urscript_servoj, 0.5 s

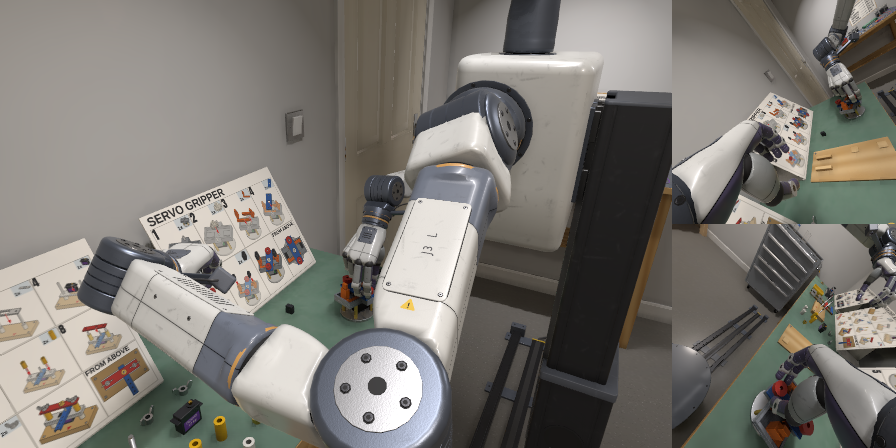R joints 40 37 -78 123 56 -57 -16, 308 7 81, 2 2 -100, -7 100 2, 24, tips 16 27 124, 24 67 125, 6 67 125, -10 43 56, -22 42 51. L joints -25 64 25 108 122 -66 -69, 409 360 222, 18 -36 -92, -40 82 -40, 40, tips 15 -19 124, 21 -74 125, 4 -74 125, -12 -75 122, -28 -77 109. Torso joints 826. Base. Camera -71 757 596, 48 -78 -39, -86 -52 -1
servoj([0.7058, 0.6461, -1.3592, 2.1514, 0.9758, -0.9916, -0.2847]) # right
rq_move(190) # right
set_thumb([0.016, 0.027, 0.124]) # right
set_index([0.024, 0.067, 0.125]) # right
set_middle([0.006, 0.067, 0.125]) # right
set_ring([-0.010, 0.043, 0.056]) # right
set_little([-0.022, 0.042, 0.051]) # right
servoj([-0.4413, 1.1168, 0.4375, 1.8765, 2.1256, -1.1440, -1.2124]) # left
rq_move(149) # left
set_thumb([0.015, -0.019, 0.124]) # left
set_index([0.021, -0.074, 0.125]) # left
set_middle([0.004, -0.074, 0.125]) # left
set_ring([-0.012, -0.075, 0.122]) # left
set_little([-0.028, -0.077, 0.109]) # left
set_torso([0.826])
set_base([0.000, 0.000, 0.0000])

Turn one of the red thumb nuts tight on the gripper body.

servoj([0.7345, 0.6475, -1.3394, 2.1929, 0.9981, -1.0311, -0.2518]) # right
rq_move(186) # right
set_thumb([0.015, 0.026, 0.124]) # right
set_middle([0.006, 0.068, 0.125]) # right
set_ring([-0.010, 0.040, 0.065]) # right
set_little([-0.021, 0.038, 0.058]) # right
set_middle([0.004, -0.075, 0.125]) # left
set_little([-0.028, -0.078, 0.109]) # left
set_base([0.000, 0.000, -0.0002])
